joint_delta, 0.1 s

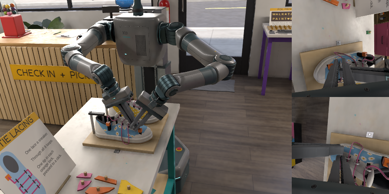R joints 86 -5 -89 59 -75 70 -128, 647 225 924, -12 43 -90, 10 -89 -44, 5. L joints 73 51 -72 87 -72 70 -140, 678 243 925, 8 -60 -80, 16 -78 60, 12. Torso joints 677. Base. Camera 1606 740 1574, -82 -38 -43, -40 92 -6

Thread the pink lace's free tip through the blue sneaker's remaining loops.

R500503499508495493503495 L495499499503497494502500 B500500500
